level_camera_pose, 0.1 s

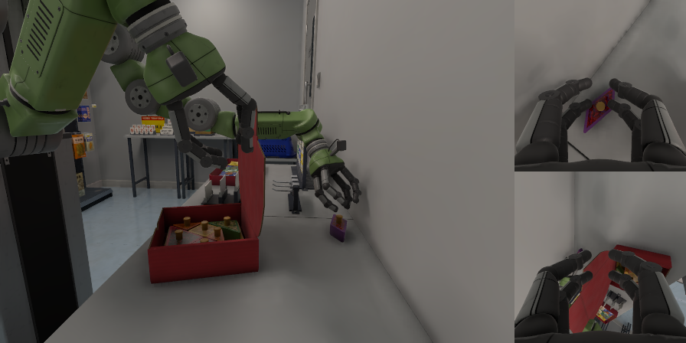R -38 55 384, 44 85 29, -85 50 -17, 24, tips 18 -20 146, 18 20 147, -18 20 147, -18 -20 146. L 223 234 671, 32 73 -60, -88 0 -47, 24, tips 18 20 147, 18 -20 147, -18 -20 146, -18 20 146. Base. Camera 1083, 0 23 97, 100 -1 0
R491514346544585529415550483024t500500500i500500500m500500500r500500500 L556559418532573440412500453024t500500500i500500500m500500500r500500500 B500500500

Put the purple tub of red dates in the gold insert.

R490514346544585529415550483024i500500499m500500501 L555559418531574441411500453024i500501500m500500501
